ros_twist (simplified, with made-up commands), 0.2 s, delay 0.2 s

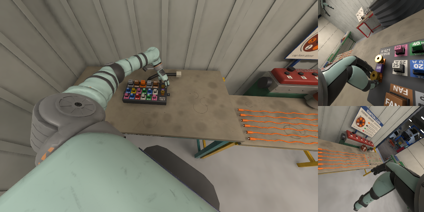R 358 -471 398, 0 0 -100, 91 -42 0, 81, tips 13 -10 103, 18 89 104, 3 90 105. L 513 329 67, 1 0 -100, 15 99 0, 17, tips 11 -26 104, 17 -58 106, 3 -52 104. Base. Camera 69 42 599, 45 33 -83, 57 -82 -2

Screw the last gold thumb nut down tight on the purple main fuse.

right_twist: {linear: {x: -0.001, y: -0.003, z: -0.001}, angular: {x: 0.00, y: 0.00, z: 0.00}}
right_gripper: {position: 0.081}
right_thumb: {thumb_x: 0.000, thumb_y: 0.000, thumb_z: 0.000}
right_index: {index_x: 0.000, index_y: 0.000, index_z: 0.000}
right_middle: {middle_x: 0.000, middle_y: 0.000, middle_z: 0.000}
left_twist: {linear: {x: 0.000, y: 0.000, z: -0.001}, angular: {x: 0.00, y: 0.01, z: -0.21}}
left_gripper: {position: 0.002}
left_thumb: {thumb_x: 0.000, thumb_y: 0.000, thumb_z: 0.000}
left_index: {index_x: 0.000, index_y: -0.003, index_z: 0.008}
left_middle: {middle_x: 0.000, middle_y: 0.000, middle_z: 0.000}
cmd_vel: {linear: {x: 0.000, y: 0.000}, angular: {z: 0.00}}
